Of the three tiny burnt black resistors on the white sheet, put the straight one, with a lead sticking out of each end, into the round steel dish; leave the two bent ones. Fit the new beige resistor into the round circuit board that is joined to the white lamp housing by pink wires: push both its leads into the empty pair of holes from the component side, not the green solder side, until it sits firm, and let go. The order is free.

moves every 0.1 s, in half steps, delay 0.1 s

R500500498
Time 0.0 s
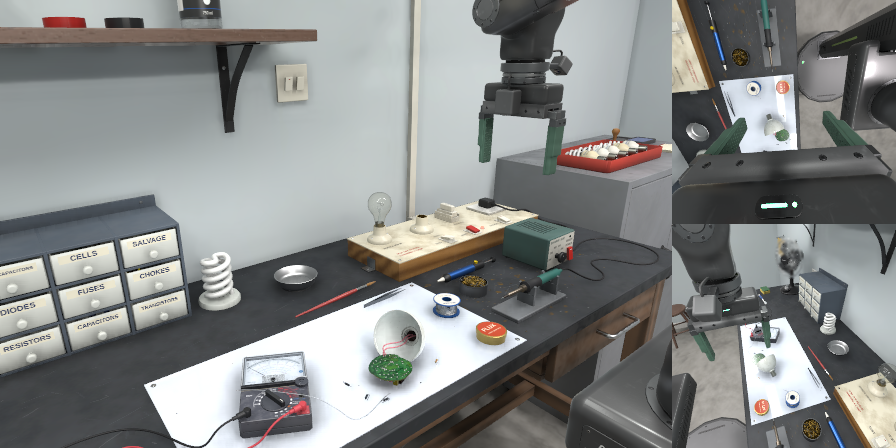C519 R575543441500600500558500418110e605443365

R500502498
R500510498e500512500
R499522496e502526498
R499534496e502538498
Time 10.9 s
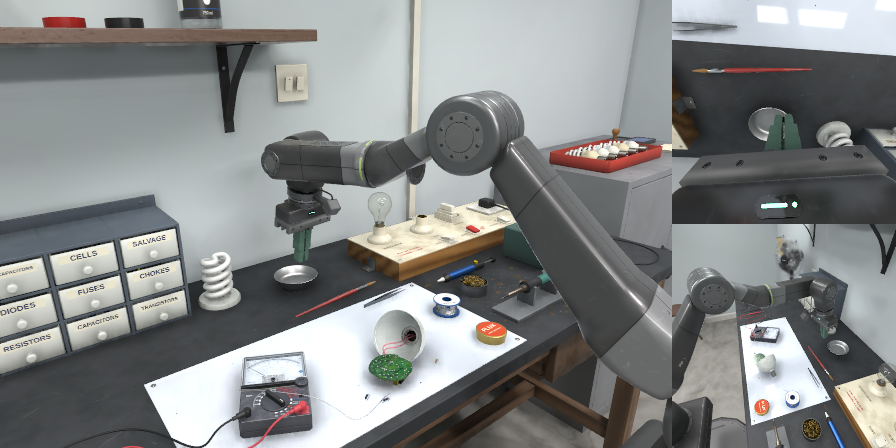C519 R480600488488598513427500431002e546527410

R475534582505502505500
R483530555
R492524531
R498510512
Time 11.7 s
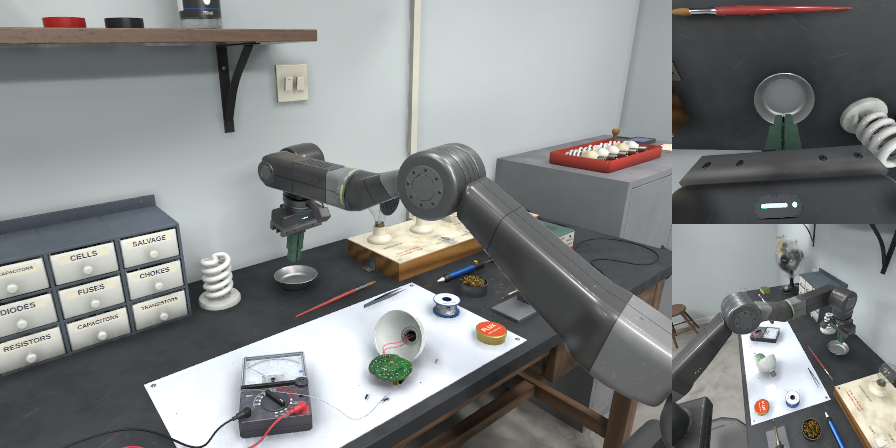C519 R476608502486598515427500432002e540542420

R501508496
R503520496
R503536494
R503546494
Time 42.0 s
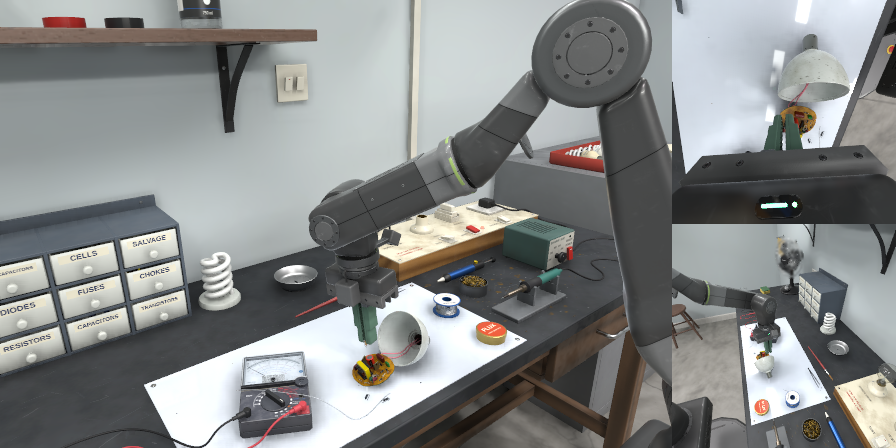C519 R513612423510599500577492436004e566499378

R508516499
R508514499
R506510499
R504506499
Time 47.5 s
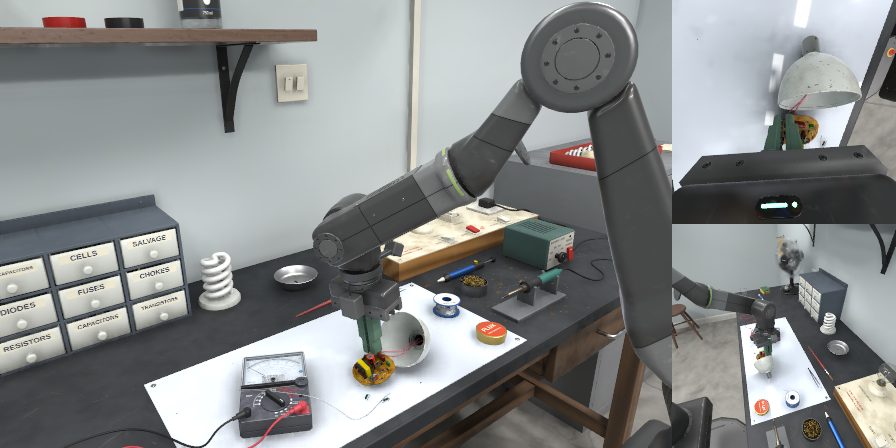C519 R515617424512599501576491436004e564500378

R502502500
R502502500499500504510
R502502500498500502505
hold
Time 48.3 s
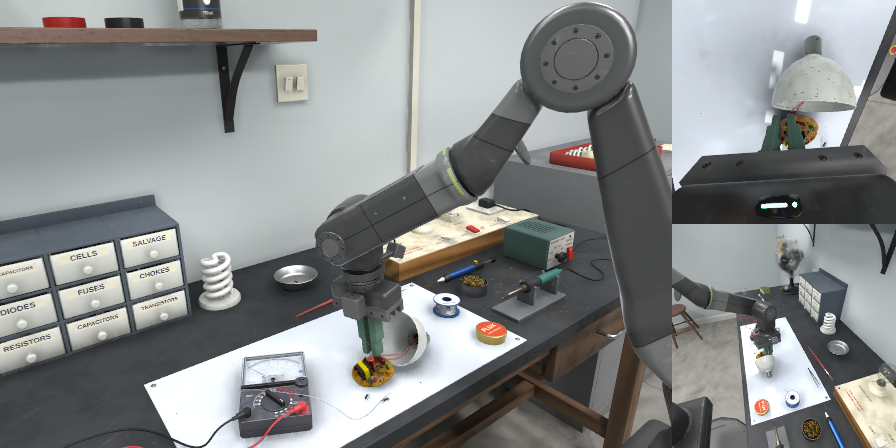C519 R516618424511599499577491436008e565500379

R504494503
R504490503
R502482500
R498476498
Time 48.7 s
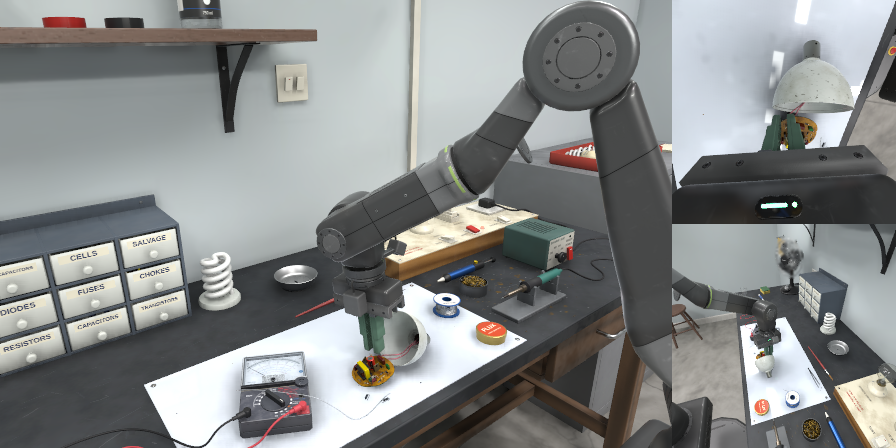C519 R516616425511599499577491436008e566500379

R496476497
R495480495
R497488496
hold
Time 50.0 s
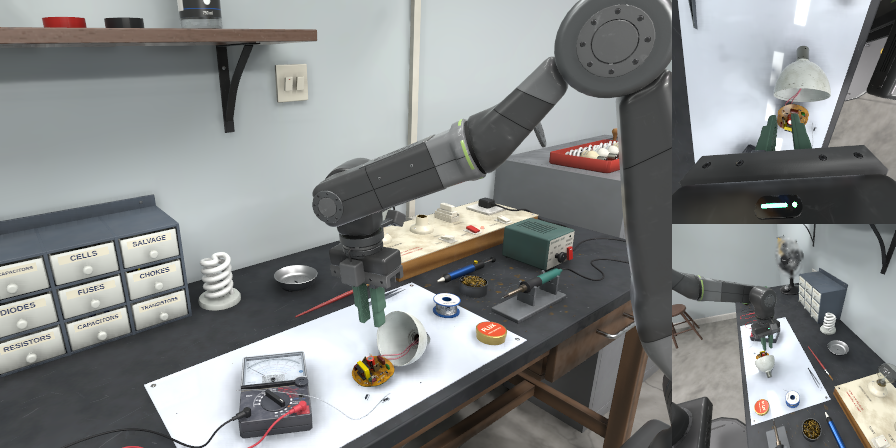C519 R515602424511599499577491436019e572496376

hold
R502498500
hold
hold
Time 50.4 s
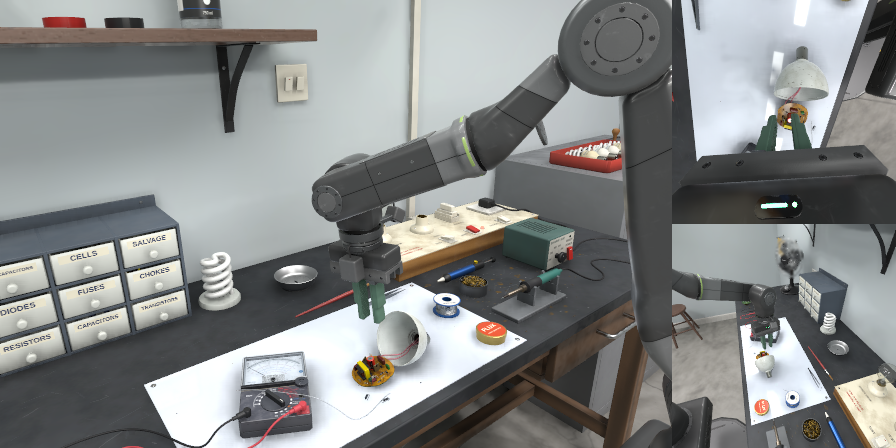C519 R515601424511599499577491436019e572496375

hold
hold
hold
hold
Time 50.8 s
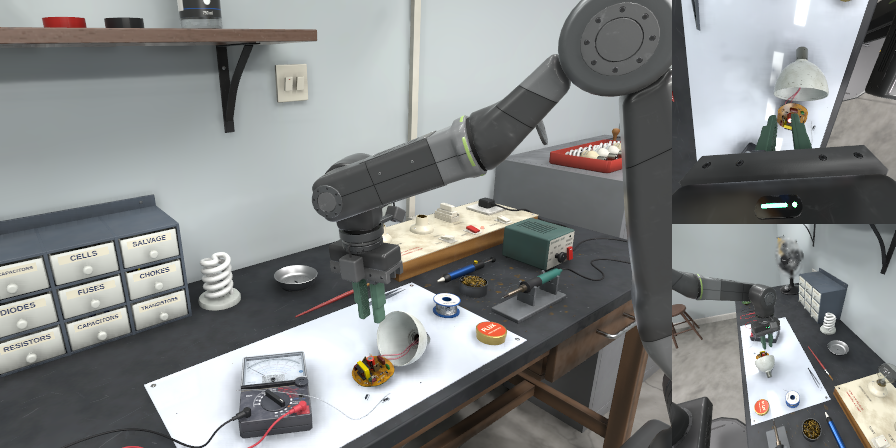C519 R515601424511599499577491436019e572496375

hold
hold
hold
hold
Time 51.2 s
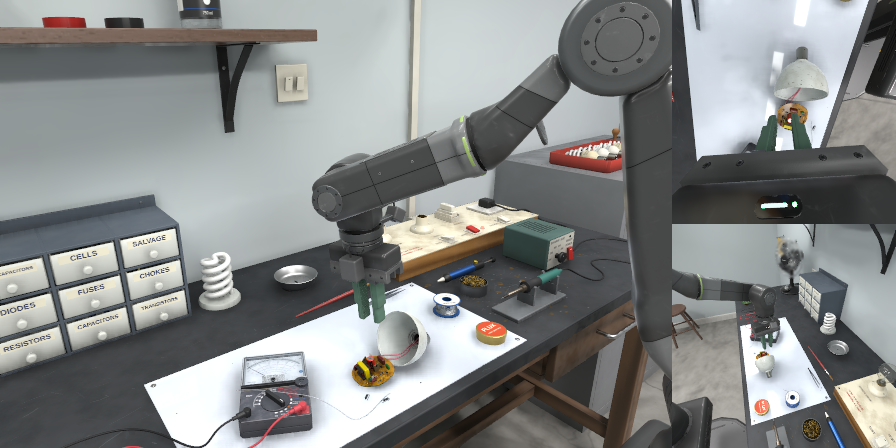C519 R515601424511599499577491436019e572496375

done
